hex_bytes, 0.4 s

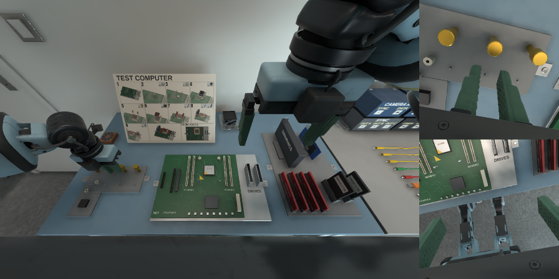R 120 192 164, 0 100 0, 100 0 0, 110. L -344 456 239, 1 100 0, 100 -1 0, 21. Base. Head 0 50. Camera 524, 0 77 64, 100 0 0

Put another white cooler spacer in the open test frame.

800800800800800800000727472867800800800CF9800800800800800
